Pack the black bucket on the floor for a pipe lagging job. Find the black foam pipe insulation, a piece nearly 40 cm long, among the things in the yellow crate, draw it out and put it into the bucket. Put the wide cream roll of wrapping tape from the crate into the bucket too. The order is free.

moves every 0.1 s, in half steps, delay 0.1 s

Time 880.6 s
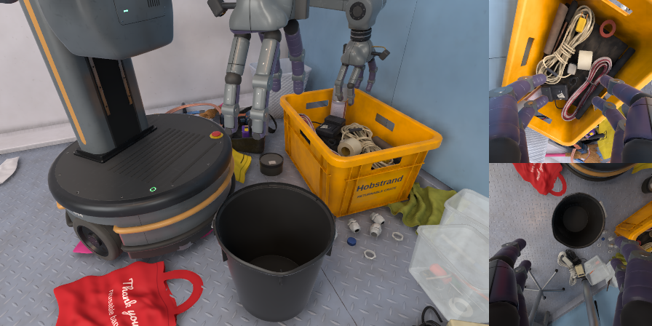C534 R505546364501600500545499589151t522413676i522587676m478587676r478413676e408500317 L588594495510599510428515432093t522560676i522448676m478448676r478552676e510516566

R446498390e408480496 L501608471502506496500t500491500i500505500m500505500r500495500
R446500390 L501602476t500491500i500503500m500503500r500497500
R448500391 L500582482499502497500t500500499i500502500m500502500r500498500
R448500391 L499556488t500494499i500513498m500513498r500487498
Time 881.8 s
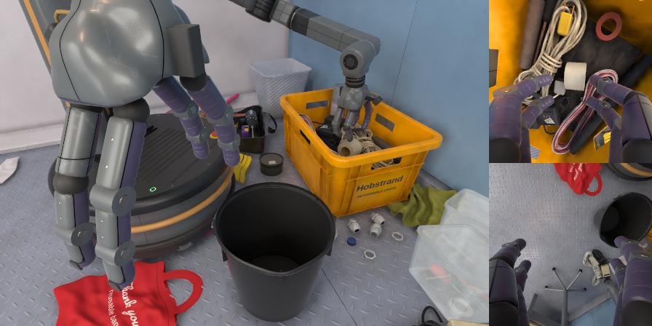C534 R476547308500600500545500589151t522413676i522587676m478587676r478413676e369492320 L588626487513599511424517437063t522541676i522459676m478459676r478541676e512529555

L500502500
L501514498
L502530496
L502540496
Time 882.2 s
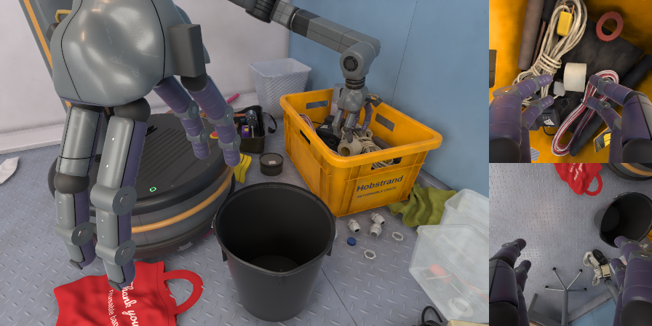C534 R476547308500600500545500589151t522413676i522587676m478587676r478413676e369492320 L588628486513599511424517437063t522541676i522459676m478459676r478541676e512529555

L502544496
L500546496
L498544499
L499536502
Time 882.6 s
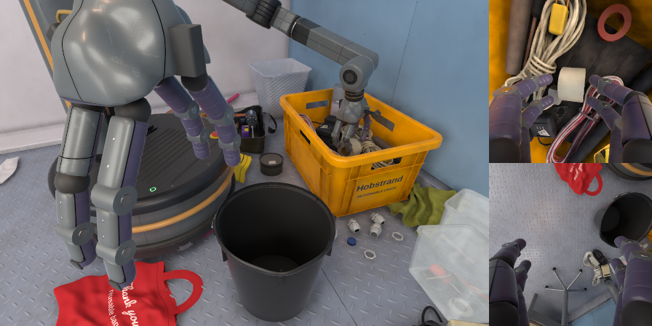C534 R476547308500600500545500589151t522413676i522587676m478587676r478413676e369492320 L588638485513599511425517437063t522541676i522459676m478459676r478541676e512533551

L499528502
L501514498
L501504498
hold
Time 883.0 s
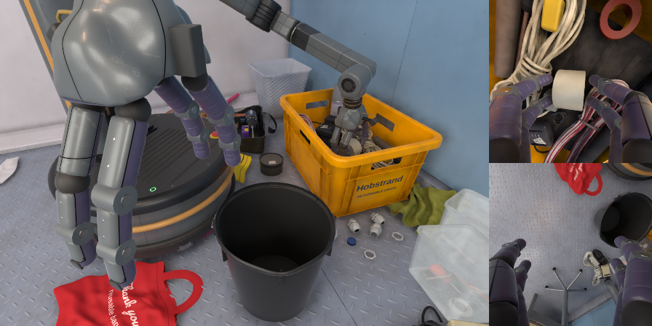C534 R476547308500600500545500589151t522413676i522587676m478587676r478413676e369492320 L588643485513599511424517437063t522541676i522459676m478459676r478541676e512536549

hold
Lt500491500i500509500m500509500r500491500
Lt500488500i500512500m500512500r500488500
Lt500497499i500504499m500504499r500496499
Lt500490497i500515496m500515496r500485496
Lt500482494i500527491m500526491r500474491
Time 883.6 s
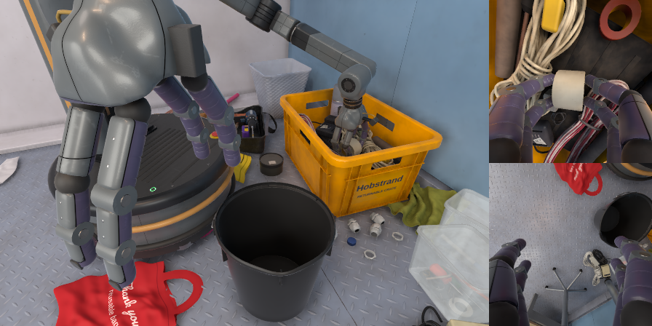C534 R476547308500600500545500589151t522413676i522587676m478587676r478413676e369492320 L588643485513599511425517437047t522533676i522467676m478467676r478533676e512536549

Lt500475492i500534487m500534487r500465487
hold
Li500532488m500532488
Lt500477492
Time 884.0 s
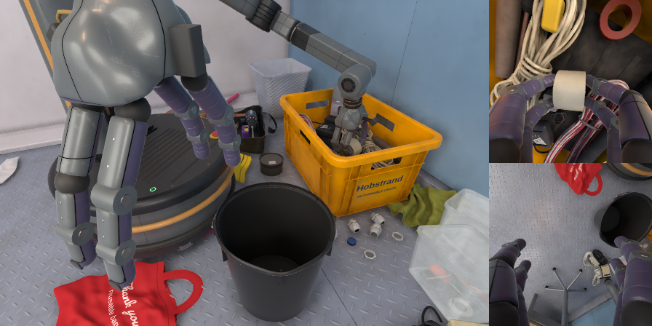C534 R476547308500600500545500589151t522413676i522587676m478587676r478413676e369492320 L588643485513599511424517437042t522531675i522470675m478470675r478531675e512536549

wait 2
L500478500
L500452500
L499422497500502500500
L495402493502506501500
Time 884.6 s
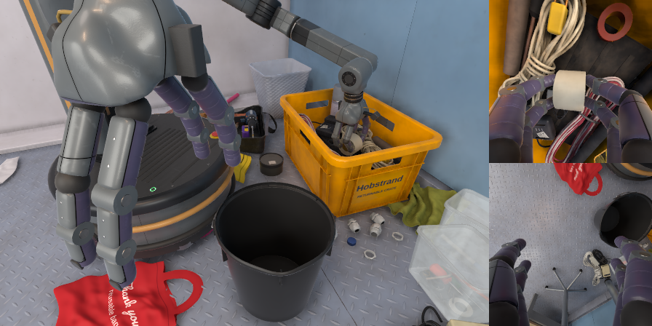C534 R476547308500600500545500589151t522413676i522587676m478587676r478413676e369492320 L588636485514598511424517437042t522531675i522470675m478470675r478531675e512534551

L489388486502510501500
L484386478501514503500
L472396461501518503500
L459412439499520502500
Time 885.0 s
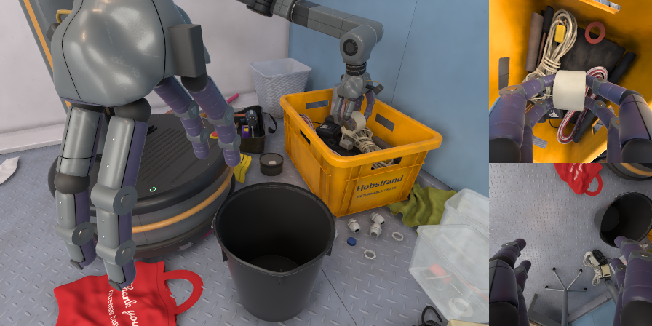C534 R476547308500600500545500589151t522413676i522587676m478587676r478413676e369492320 L585612481515598510419518444042t522531675i522470675m478470675r478531675e513525557

L444440420499518502500
L435466407501518503500
L431486402501518503500
L431494400499516502500
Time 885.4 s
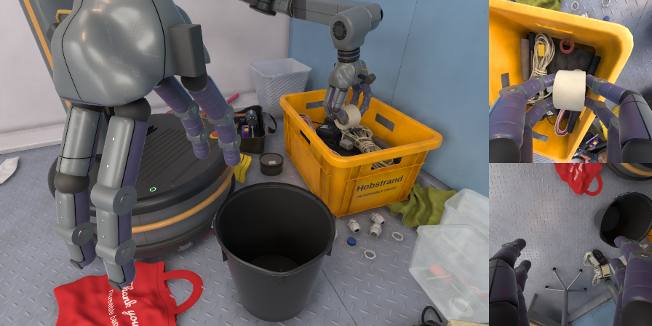C534 R476547308500600500545500589151t522413676i522587676m478587676r478413676e369492320 L572600463515599507412517457042t522531675i522470675m478470675r478531675e515524554

L430500400501514503500
L430500400501516503500e515536436
L429498401499516502500
L431498402497516501500
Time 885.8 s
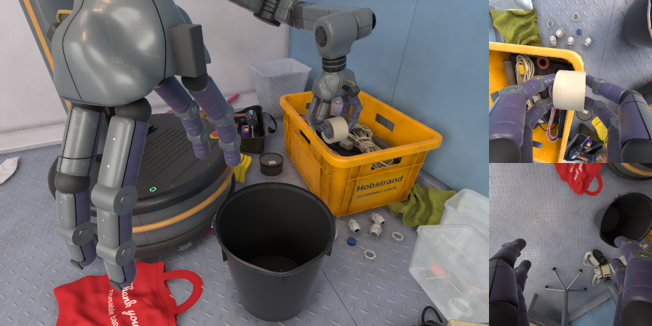C534 R476547308500600500545500589151t522413676i522587676m478587676r478413676e369492320 L556600441514599506407515468042t522531675i522470675m478470675r478531675e519531542

L431498400497516501500
L429500401499516502500
L431498402500516500500
L431500402500516500500e500524411
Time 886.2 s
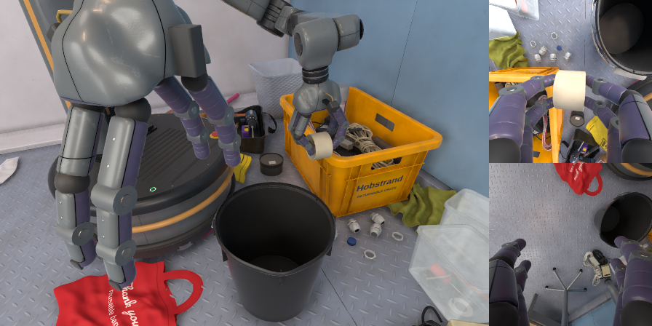C534 R476547308500600500545500589151t522413676i522587676m478587676r478413676e369492320 L540600419514599503403515479042t522531675i522470675m478470675r478531675e521536525

L431500402499516502500
L430500400497516501500
L431500402498514499500
L431504405498514499500e482510408
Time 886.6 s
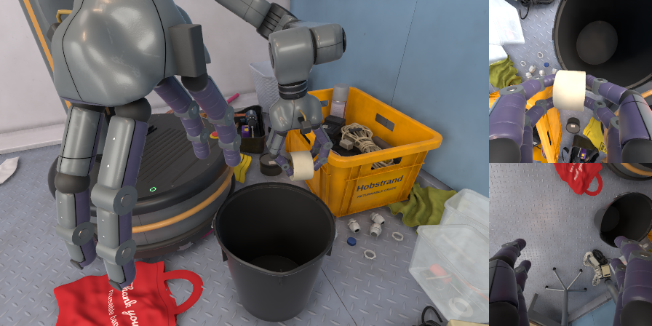C534 R476547308500600500545500589151t522413676i522587676m478587676r478413676e369492320 L524601397514599502401514491042t522531675i522470675m478470675r478531675e521540505

L438516410497512501500e473514415
L445528423499510502500e473512426
L460530446
L476524468
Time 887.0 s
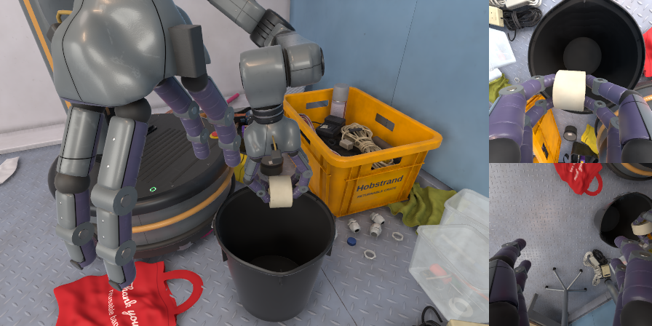C534 R476547308500600500545500589151t522413676i522587676m478587676r478413676e369492320 L512604380514599501401514499042t522531675i522470675m478470675r478531675e515542485

L489514486
L497504496
hold
hold
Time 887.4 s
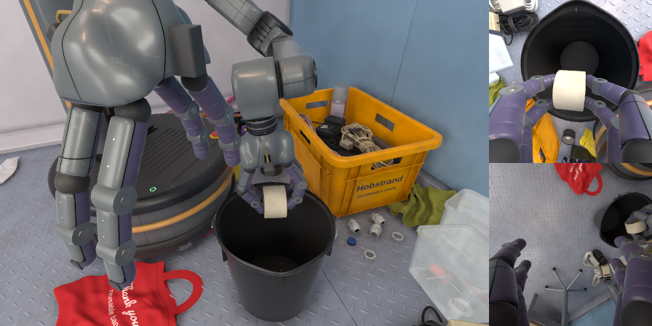C534 R476547308500600500545500589151t522413676i522587676m478587676r478413676e369492320 L508608375514599501401514499042t522531675i522470675m478470675r478531675e513543481

L502520501
L502544501
L502572501
L502594501e475528501
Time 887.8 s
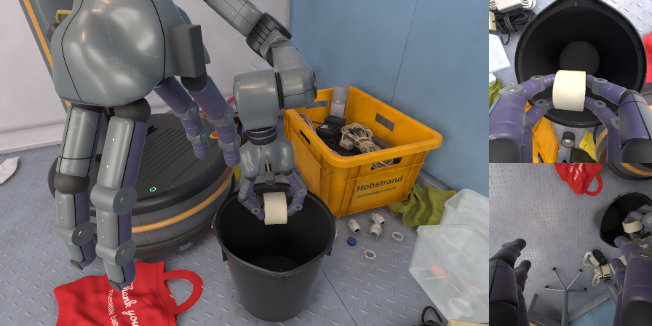C534 R476547308500600500545500589151t522413676i522587676m478587676r478413676e369492320 L509615375514599500401514499042t522531675i522470675m478470675r478531675e512544481

L502610501e470532498
L502616501e471528492
L502618501e468526488
L502618501e464526482
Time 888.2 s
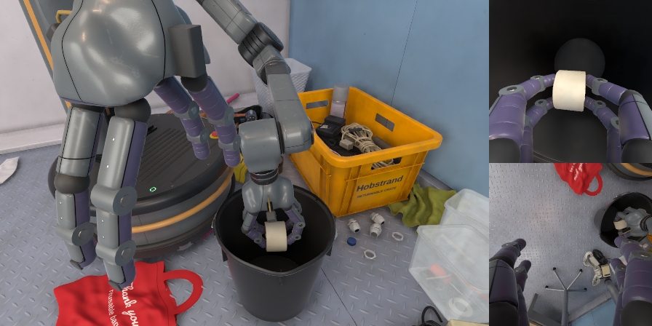C534 R476547308500600500545500589151t522413676i522587676m478587676r478413676e369492320 L509640376513599501401513499042t522531675i522470675m478470675r478531675e506550479

L502612501e463522477
L500604500e468512470
L500582500e479500471
L502558501e483498476
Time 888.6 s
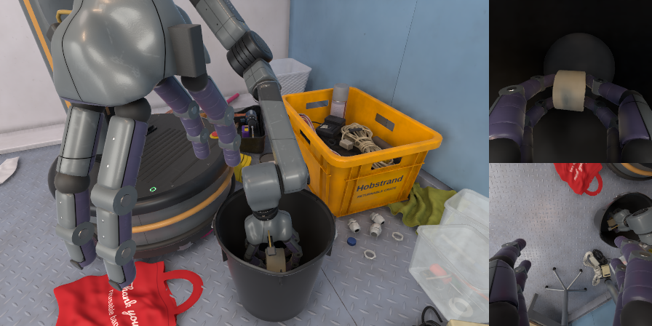C534 R476547308500600500545500589151t522413676i522587676m478587676r478413676e369492320 L509664376513599501401513499042t522531675i522470675m478470675r478531675e498554473

L503542499
L500534500
L500528500
L500526500
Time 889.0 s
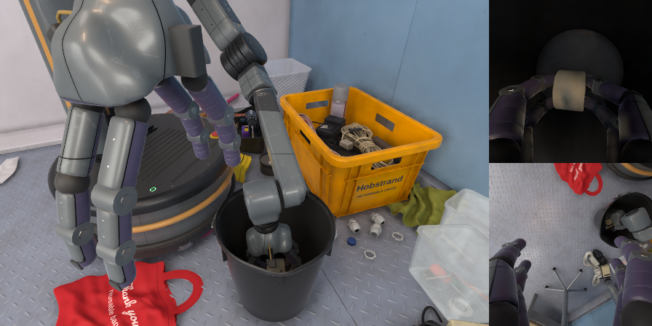C534 R476547308500600500545500589151t522413676i522587676m478587676r478413676e369492320 L510673376513599501401514499042t522531675i522470675m478470675r478531675e493554467

L500516500
hold
hold
hold
Lt500488497i500517496m500516496r500482495
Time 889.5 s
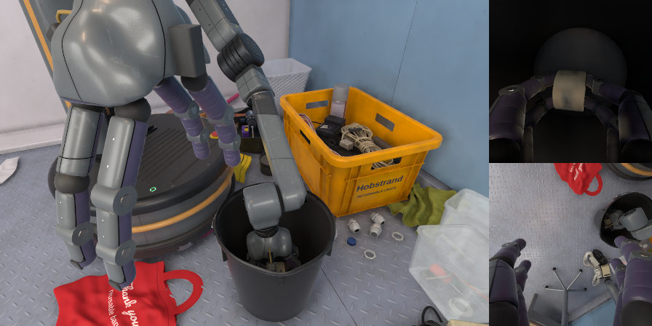C534 R476547308500600500545500589151t522413676i522587676m478587676r478413676e369492320 L510676376514599500401514499042t522531675i522470675m478470675r478531675e491554465

Lt500501500i500501500m500501500r500499500
Lt500501500i500499500m500499500r500501500
Lt500502500i500498500m500498500r500502500
Lt500503500i500497500m500497500r500503500
Lt500508500i500492500m500492500r500508500
Lt500515500i500484500m500484500r500515500
hold
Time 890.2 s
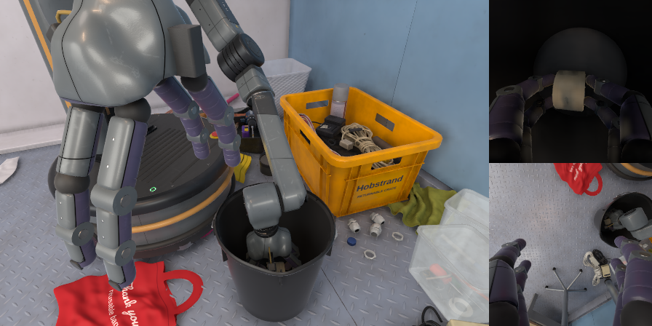C534 R476547308500600500545500589151t522413676i522587676m478587676r478413676e369492320 L510676376514599500401514499050t522535675i522466675m478466675r478535676e491554465

hold
hold
hold
Lm500499501
L498488499i500499501
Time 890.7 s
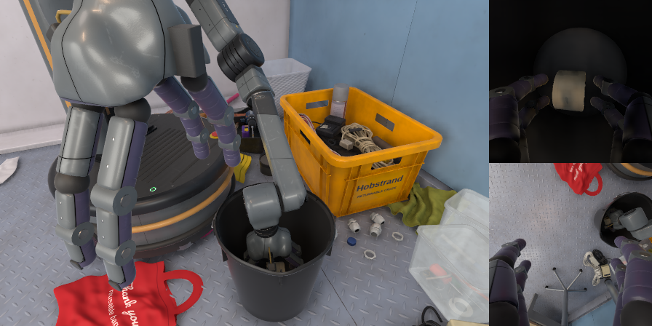C534 R476547308500600500545500589151t522413676i522587676m478587676r478413676e369492320 L510676376514599500401514499079t522549675i522451675m478451675r478549676e491554465

L498466499
L499436497
L497406496
L497386496e547484540
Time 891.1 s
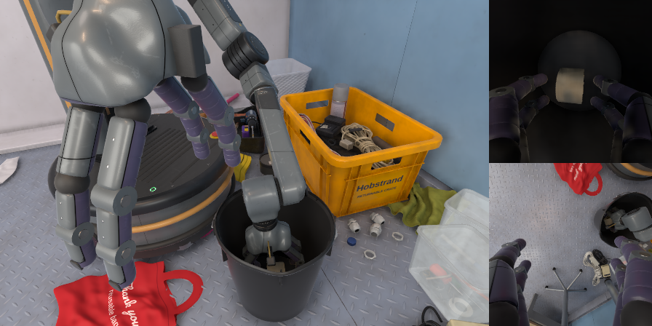C534 R476547308500600500545500589151t522413676i522587676m478587676r478413676e369492320 L509669375514599500401514499080t522549675i522450676m478450676r478549676e496554470

L496378498e544480533
L499374497e541472525
L499372497e538468517
L500372500e535466511
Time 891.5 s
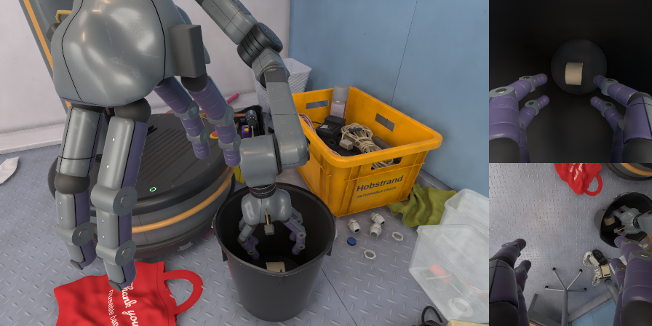C534 R476547308500600500545500589151t522413676i522587676m478587676r478413676e369492320 L509642375514599499401514499080t522549675i522450676m478450676r478549676e507549478

L502372501e532466507
L509378518e534466517
L519392547504498500500e537470539
L528422577506496501500
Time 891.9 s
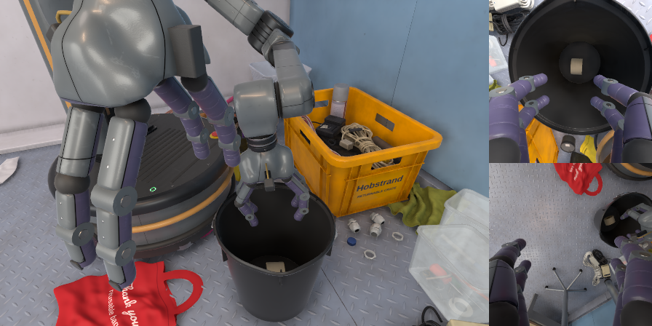C534 R476547308500600500545500589151t522413676i522587676m478587676r478413676e369492320 L509614377514599499401514499080t522549675i522450676m478450676r478549676e515542482

L539458600508496502500
L543484616508496502500
L544494621507494504500e514490606
L545498619507494504500e506490604
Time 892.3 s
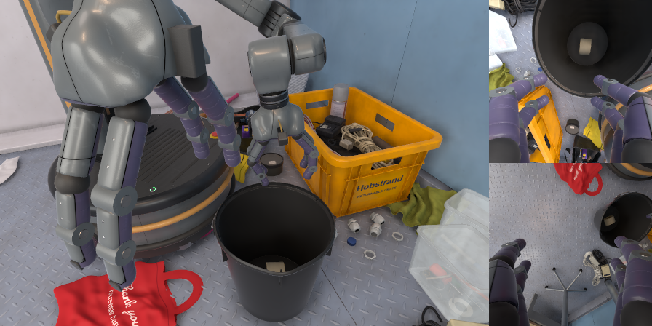C534 R476547308500600500545500589151t522413676i522587676m478587676r478413676e369492320 L517603398514599503401514498080t522549675i522450676m478450676r478549676e522537501

L545502619510494503500e502482602
L544500621508496502500e498474602
L544500621508496502500e491472603
L544500621508494502500
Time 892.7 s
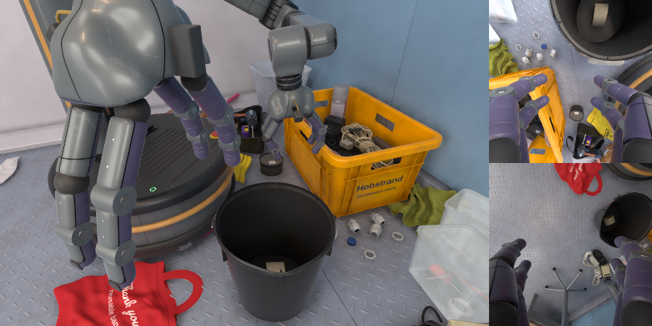C534 R476547308500600500545500589151t522413676i522587676m478587676r478413676e369492320 L527602424513599508401513495080t522549675i522450676m478450676r478549676e523533525

L545500619508494502500
L545500619508494502500
L542500620508496502500
L542500620508496502500
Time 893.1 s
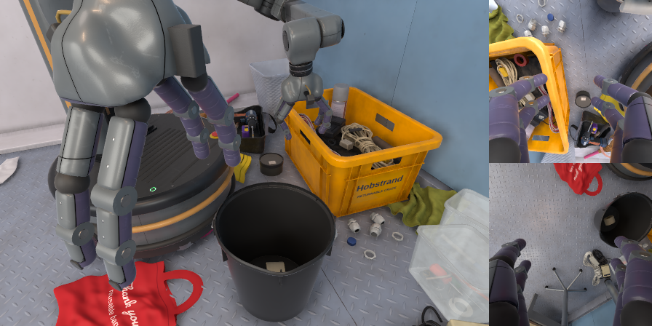C534 R476547308500600500545500589151t522413676i522587676m478587676r478413676e369492320 L536602448512598513401513492080t522549675i522450676m478450676r478549676e519525547

L543498618506494501500
L543498618506494501500
L543498618508496502500
L543500618508496502500
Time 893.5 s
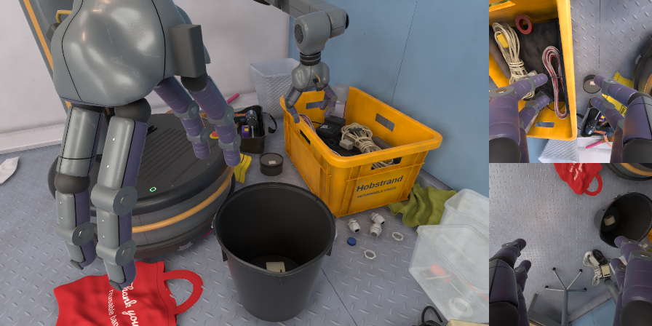C534 R476547308500600500545500589151t522413676i522587676m478587676r478413676e369492320 L546602475510598518401512489080t522549675i522450676m478450676r478549676e511514565

L545500619506494501500
L542500620505494503500
L542500620506496501500
L543502618506496501500
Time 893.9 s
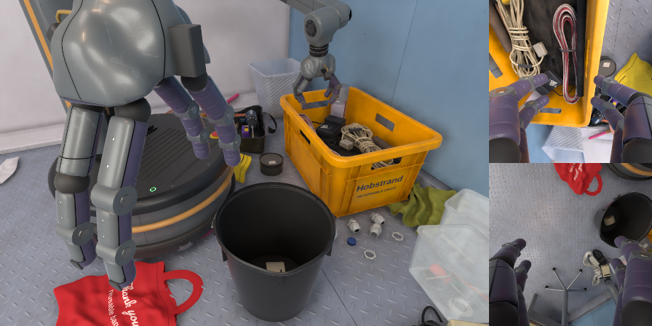C534 R476547308500600500545500589151t522413676i522587676m478587676r478413676e369492320 L557602505508597524402511485080t522549675i522450676m478450676r478549676e502504576

L542506617506496501500
L532530601504496500500
L517564573504496500500
L503576542
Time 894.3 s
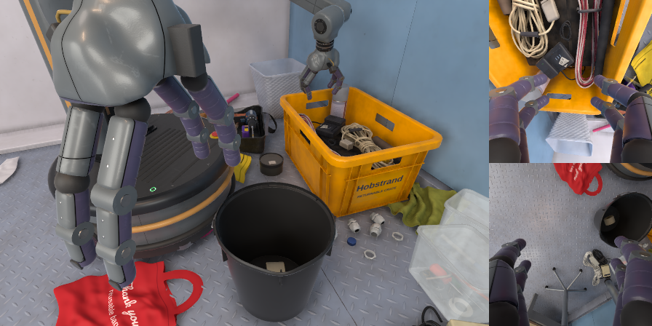C534 R476547308500600500545500589151t522413676i522587676m478587676r478413676e369492320 L566605530506596528402511483080t522549675i522450676m478450676r478549676e496497582

L497564514
L496538500
L496514498
hold
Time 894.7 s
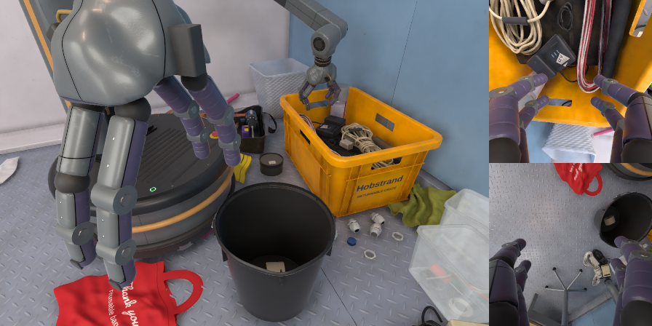C534 R476547308500600500545500589151t522413676i522587676m478587676r478413676e369492320 L566618536506595529402511482080t522549675i522450676m478450676r478549676e498501580

hold
hold
L499512502t500509501i500492500m500492500r500509501
L498524504t500517501i500484500m500484500r500517501
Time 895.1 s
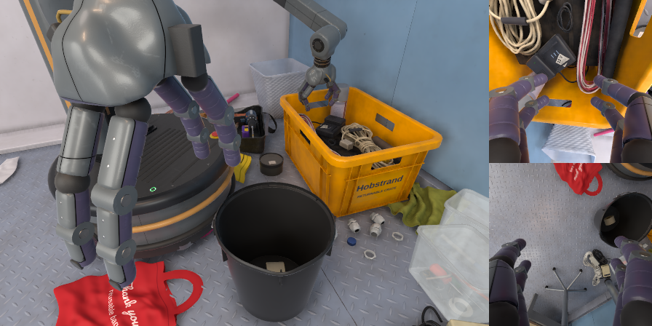C534 R476547308500600500545500589151t522413676i522587676m478587676r478413676e369492320 L566619535506595529402512482080t522549675i522450676m478450676r478549676e497501580

L496530504499500502500t500520500i500477500m500477500r500524500
L496528504t500525499i500474499m500474499r500526499
L497528505t500519500i500478499m500479499r500521499
L496530504499500502500m500486499r500514499
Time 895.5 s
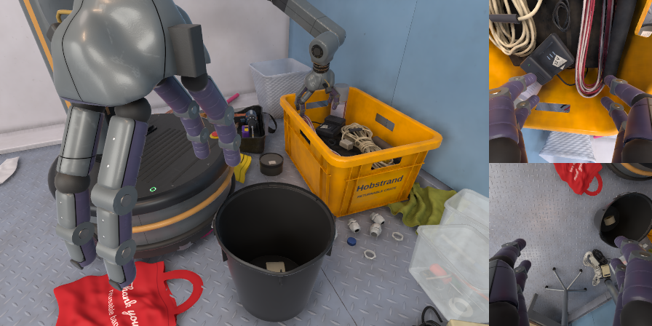C534 R476547308500600500545500589151t522413676i522587676m478587676r478413676e369492320 L565625537505596529402511482128t522573676i522426677m478426677r478574677e498503579

L496530503t500505501
L499528502t500505499
L500518500t500504499
L501510498501500498500t500501499
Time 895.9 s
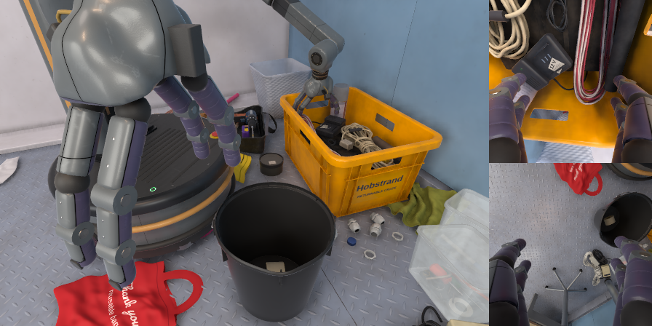C534 R476547308500600500545500589151t522413676i522587676m478587676r478413676e369492320 L565631537504596529402510482151t522587676i522413676m478412675r478588676e500507578

L504504496503500495500t500499500
L510498494502502492500
L514494494502502487500
L515492496503502486500t501498501
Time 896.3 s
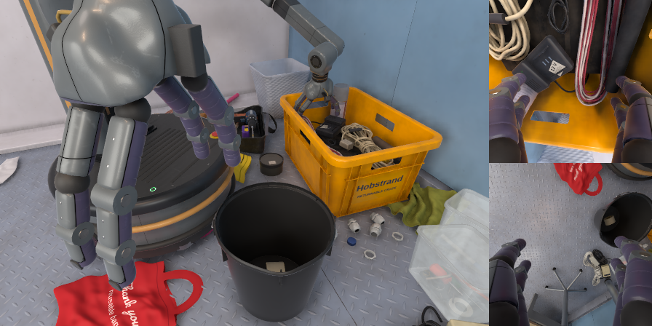C534 R476547308500600500545500589151t522413676i522587676m478587676r478413676e369492320 L566632536507595529402512483151t522589675i522413676m478412675r478588676e500507577

L515496496504504488500
L517498497503504490500
L517500497504502488500t500496502
L514498498505502487500
